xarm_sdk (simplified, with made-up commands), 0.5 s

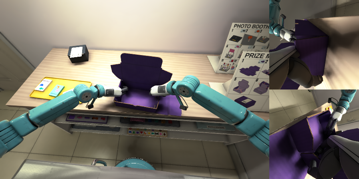R 511 -94 28, 44 -8 -89, 6 100 -6, 0, tips 17 36 107, 20 50 108, 6 45 61. L 532 125 28, 76 -10 -64, 8 100 -5, 31, tips 15 -28 124, 21 -75 125, 4 -73 125. Base. Head 5 54. Camera 148 4 563, 58 5 -81, 8 -100 0
right.set_servo_cartesian([511.0, -94.3, 28.1, -176.2, 26.6, 178.3])
right.set_gripper_position(0)
right.move_thumb(16.7, 36.3, 106.8)
right.move_index(19.6, 49.8, 108.0)
right.move_middle(6.4, 45.4, 61.1)
left.set_servo_cartesian([531.8, 125.4, 28.2, -175.3, 50.0, 178.8])
left.set_gripper_position(274)
left.move_thumb(15.0, -27.9, 124.2)
left.move_index(21.3, -74.7, 125.2)
left.move_middle(3.9, -73.0, 125.4)
base.move(0.0, 0.0, 0.0)
head.move(4.5, 54.3)

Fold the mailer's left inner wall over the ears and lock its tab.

right.set_servo_cartesian([510.6, -95.5, 17.1, -175.6, 26.0, 178.5])
right.move_thumb(21.0, 59.8, 91.7)
right.move_index(23.4, 31.4, 92.2)
right.move_middle(6.5, 44.8, 62.9)
left.set_servo_cartesian([531.3, 128.4, 14.8, -175.7, 52.0, 176.5])
left.set_gripper_position(216)
left.move_thumb(15.2, -34.8, 124.2)
left.move_index(21.3, -75.5, 125.2)
left.move_middle(4.0, -72.7, 125.3)
head.move(4.5, 54.4)
